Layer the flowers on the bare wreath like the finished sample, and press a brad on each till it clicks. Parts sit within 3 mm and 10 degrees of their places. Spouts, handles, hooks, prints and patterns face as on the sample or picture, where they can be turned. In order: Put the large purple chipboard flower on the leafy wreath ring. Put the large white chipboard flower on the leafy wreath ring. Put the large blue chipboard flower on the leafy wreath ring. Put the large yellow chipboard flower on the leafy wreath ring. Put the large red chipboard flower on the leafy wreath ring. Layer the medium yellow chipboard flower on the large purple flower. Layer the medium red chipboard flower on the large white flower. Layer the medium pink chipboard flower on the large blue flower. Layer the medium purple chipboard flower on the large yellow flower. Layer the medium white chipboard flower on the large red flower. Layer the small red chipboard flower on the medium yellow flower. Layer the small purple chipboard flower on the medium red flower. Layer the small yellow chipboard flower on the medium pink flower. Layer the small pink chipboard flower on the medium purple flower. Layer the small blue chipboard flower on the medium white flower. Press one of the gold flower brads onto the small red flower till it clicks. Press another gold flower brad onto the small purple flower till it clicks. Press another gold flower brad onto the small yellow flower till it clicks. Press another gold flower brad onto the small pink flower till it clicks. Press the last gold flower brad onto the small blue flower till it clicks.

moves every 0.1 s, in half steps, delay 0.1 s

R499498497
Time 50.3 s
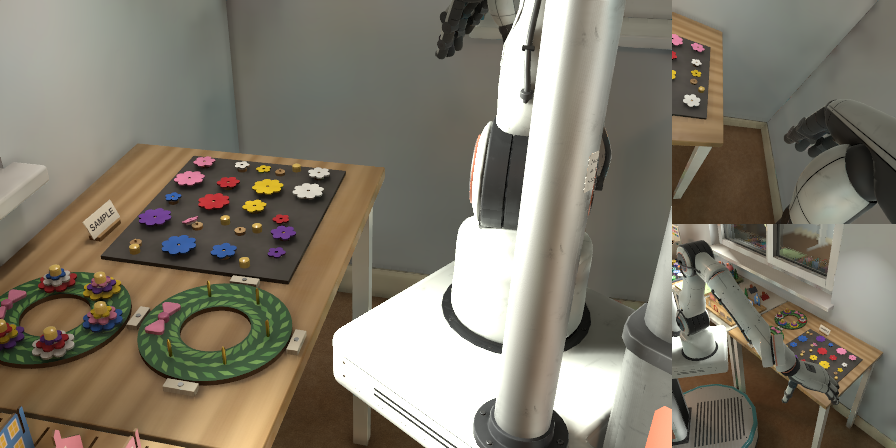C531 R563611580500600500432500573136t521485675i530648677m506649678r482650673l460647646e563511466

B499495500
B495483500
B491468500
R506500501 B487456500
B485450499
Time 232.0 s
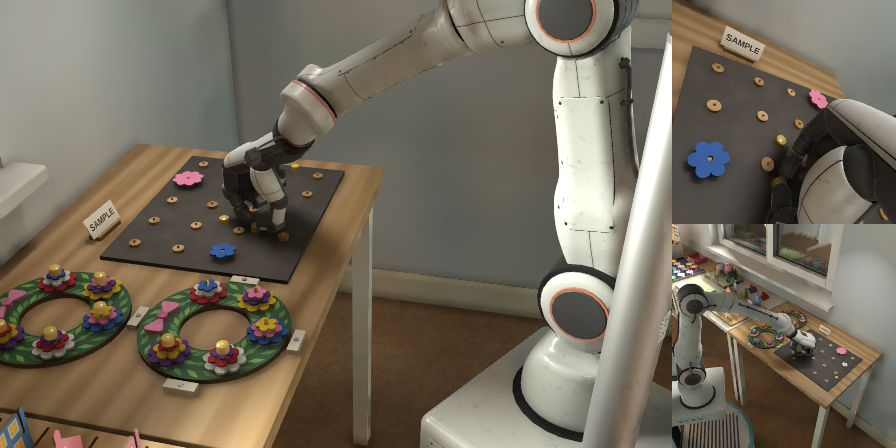C531 R465665527500600500428500569001t524549655i526579657m509562603r486557593l470556583e567552455

R506460469500502500500t501509496i501492496m500500496r500500496l501501496
R510458443500506500500m500500496r500500496
R514462420500510500500m500500496r500501496l500501497
R518470406500512500500m500500496r500501496l500501497
R518478402498512499500m500500496r500501496l500501497
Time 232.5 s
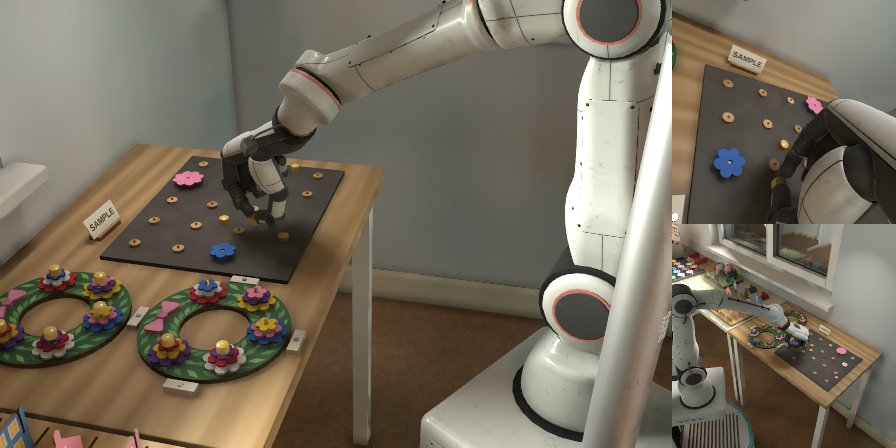C531 R466656515500600500431499572001t524549655i526579657m509562596r486557586l470557577e576551447

R517484399498510499500m500500496r500501496l500501497
R519490395498510499500
R519494395497512498500m500501497r499502498l500501498
R519498395497512498500
R518502394497510498500
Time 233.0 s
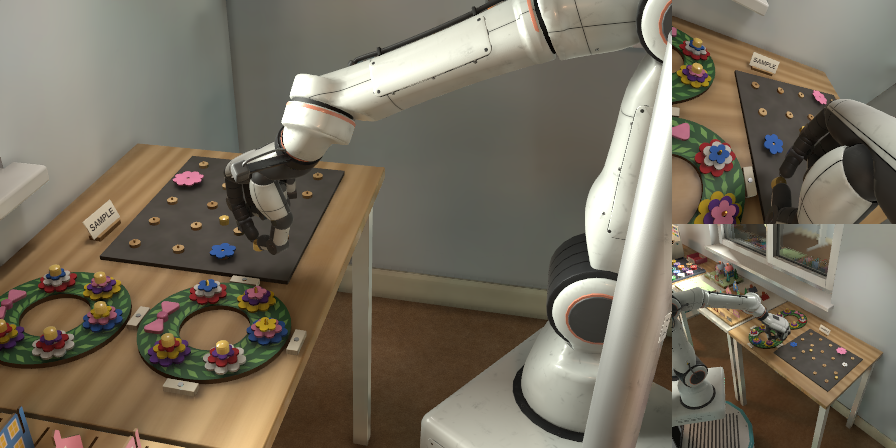C531 R471651488499600501439498580001t524549655i526579657m509563590r486559581l469559573e590551442

R517506399497510498500i501492497m500501500r500502499
R515510411497510498500
R514514425497508498500
R510518448
R506518466
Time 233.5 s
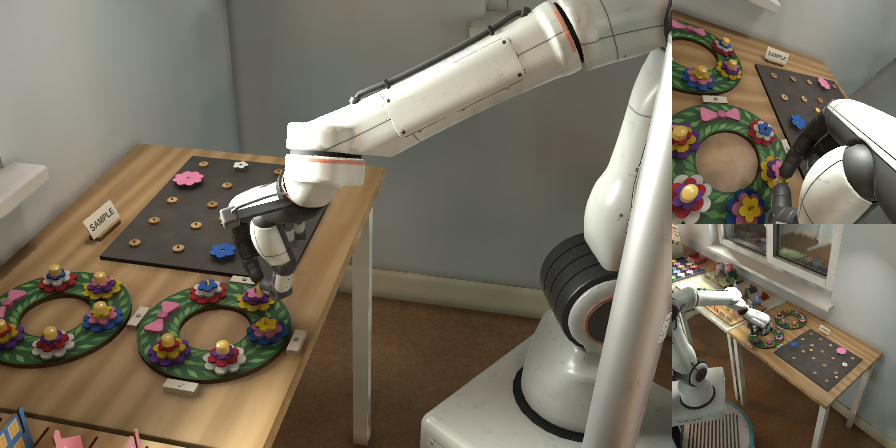C531 R475653463499600502448498585002t524549655i526579658m509564589r486561580l469559572e594551446

R504510486
R502504497497500498500
hold
hold
R503506499
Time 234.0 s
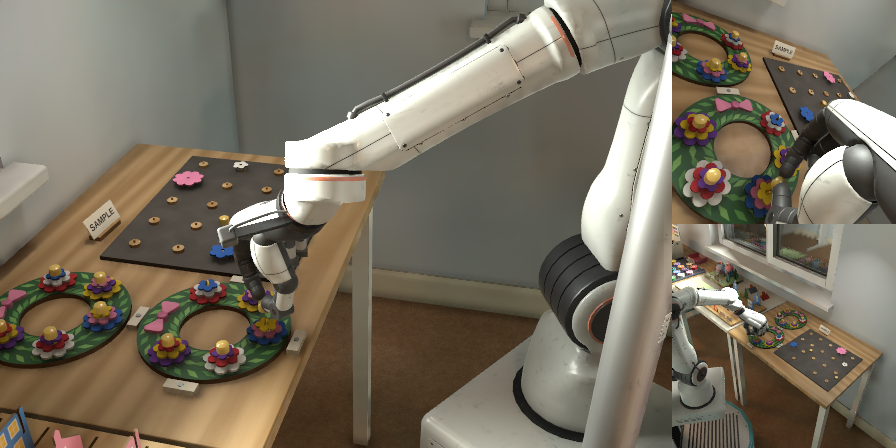C531 R476655458500600500448500585002t524549655i526579658m509564589r486561580l469559572e592551446

R504512498
R504512498
R501510498
R500512500
R502514501
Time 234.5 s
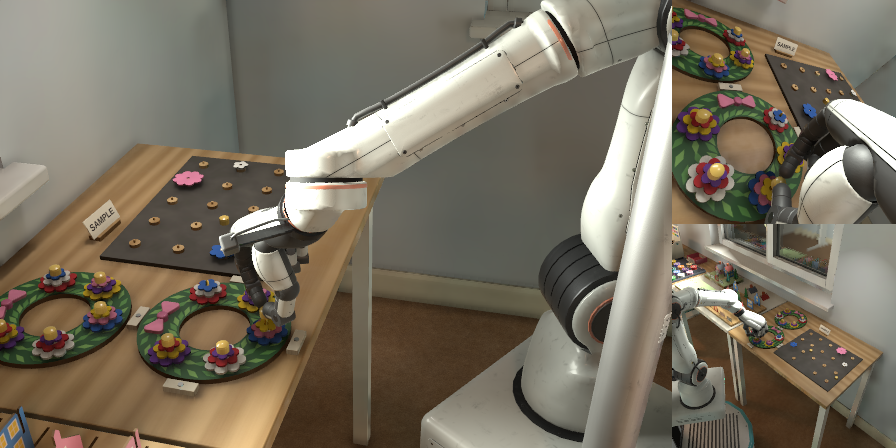C531 R476658458500600500448500585002t524549655i526579658m509564589r486561580l469559572e591551446

R502512501
R502510501
R502510501
R502512501
R502516501
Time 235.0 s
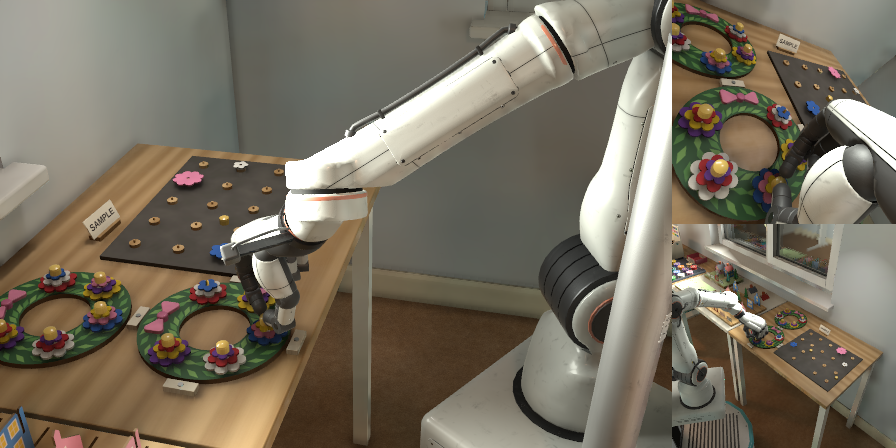C531 R476661458500600500448500585002t524549655i526579658m509564589r486561580l469559572e590551446

R502518501
R502518501
R502518501
hold
hold
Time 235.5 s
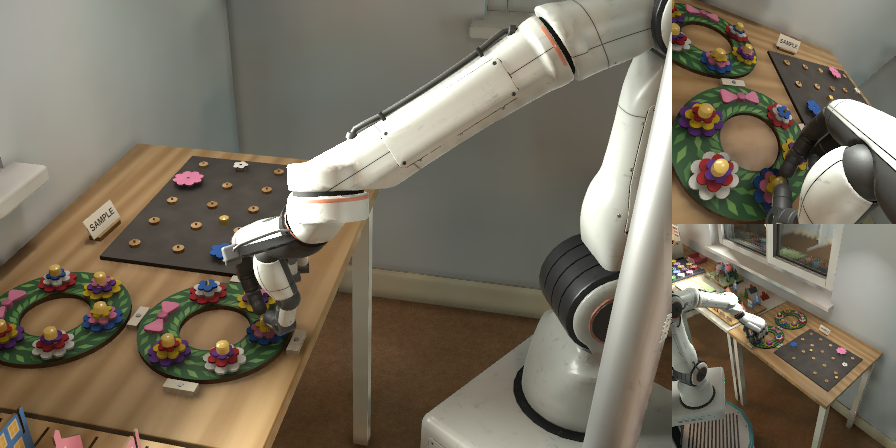C531 R476661458499600500448500585002t524548654i526579657m509564589r486561580l469559572e590551446

R502510501t501505499i501496498
R502504501t500500501i500499500
R502500501t500499500i500501500
R502498501t500498500i500502500
R502496501t500497500i500503500
Rt500496500i499505500m500499502r500499501l500499501
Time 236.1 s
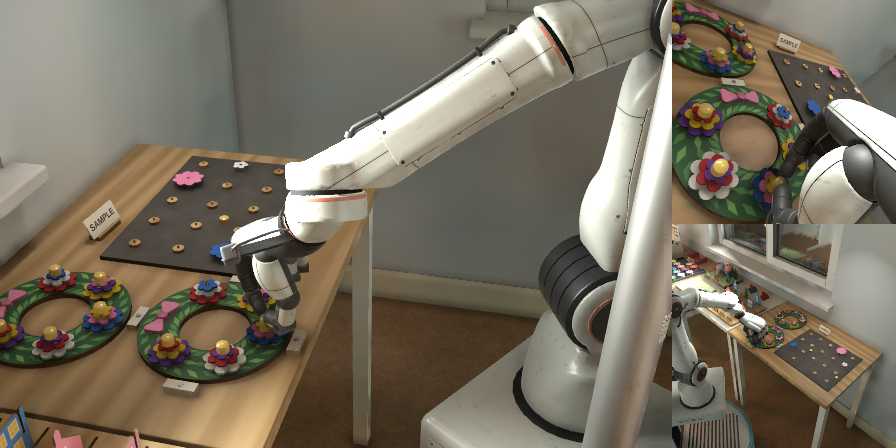C531 R476661458500600500448500585003t524547654i526580657m509564589r486561580l469559572e590551446

R501490503t500491500i498511500m500499507r500496504l501498505
R499482506t500492501i498511500m500499508r500496506l500498504
R494478522t500496501m499500509r500498508l501498508
R487478541t501501500m499500508l500499505
R479480564m500499507r500500504l500500504
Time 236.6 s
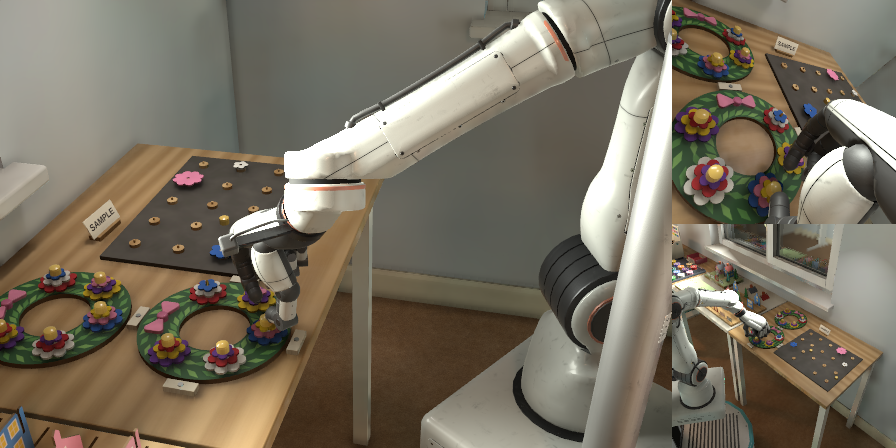C531 R475658460500600500448500585018t524538655i524593657m509563598r486557586l469557577e591551446

R474484580m500500503r500500503l501500502
R471488594m500500502r500500503l501500502
R470492596r500500503l501500502
R470496596m500500502r500500503l500500502
R469496597l500499502
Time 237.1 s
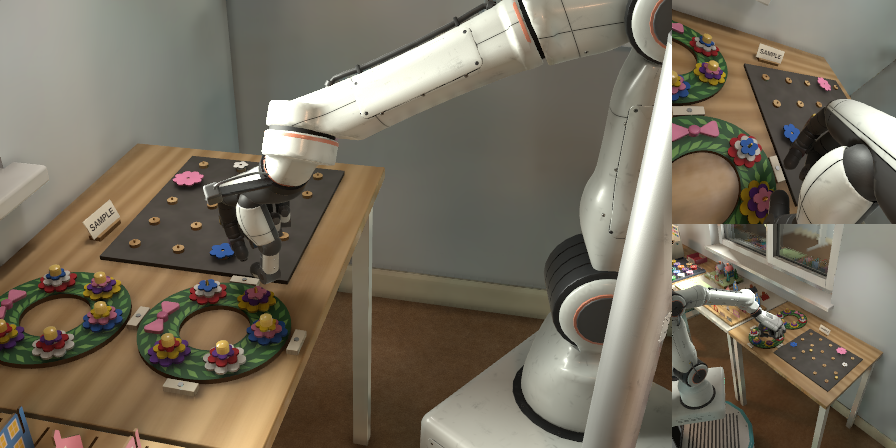C531 R468654481501600499448502585017t525540654i524594657m509562604r486557592l470556583e585551444

R469498597m500500501
R470502596
R469506597
R469508597
R468510595
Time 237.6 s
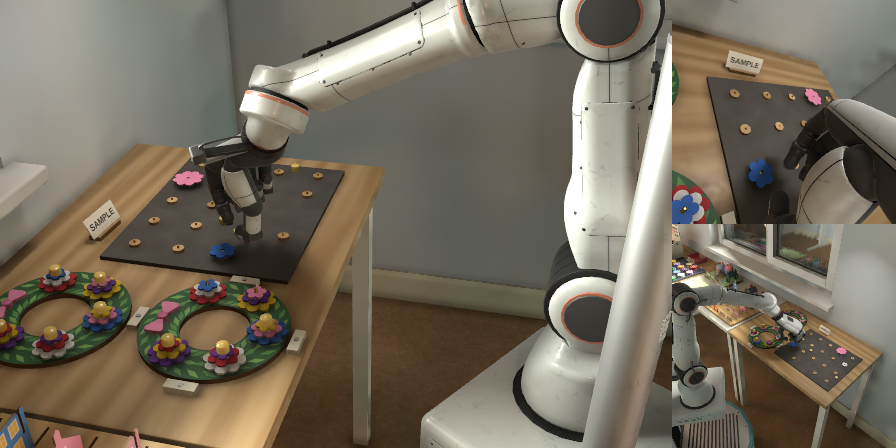C531 R459655508501600498448502585017t525540654i524594657m509562606r486557594l469555585e570551449

R470514591
R473518582
R480522567
R486522543
R494520522
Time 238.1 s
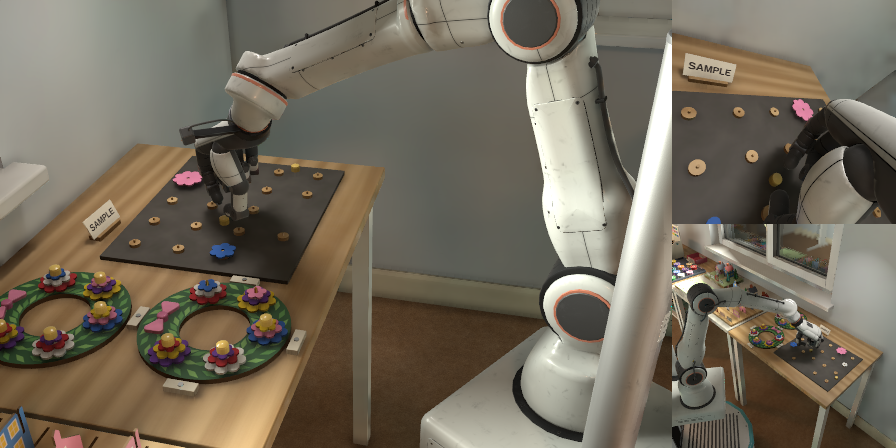C531 R452660531501600498448502585017t525540654i524594657m509562606r486557594l469555585e556555458

R498512508
hold
hold
R503498499
Rt500502500i501496499
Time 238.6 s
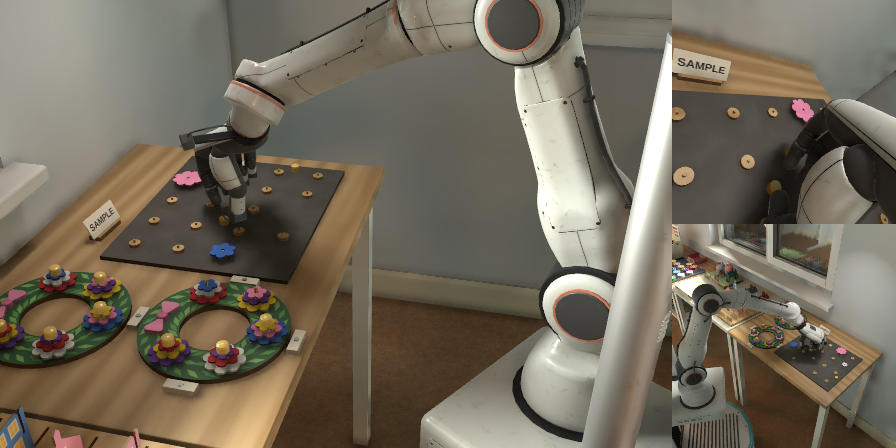C531 R450663534500600499448500585017t525540654i524594657m509562606r486557594l469555585e554556460

R503506499t500504500i501494499
R503512499
R503514499501500498500t500503500i500495500
R502512501i500496500
Rt500502500i501496500
